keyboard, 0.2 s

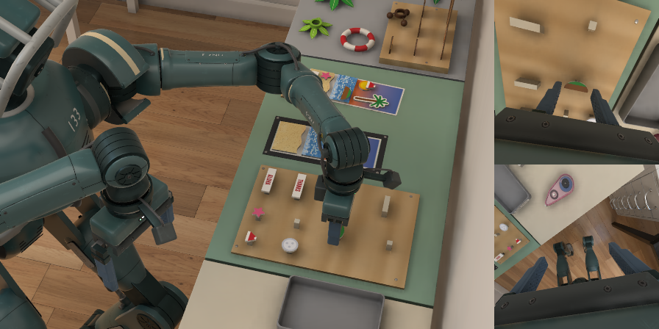R -172 975 708, 0 100 0, -60 0 -80, 110. L 147 1197 929, -1 100 0, -26 0 -96, 53. Base. Camera 1234, -1 74 67, 100 2 0

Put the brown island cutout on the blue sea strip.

L> f4
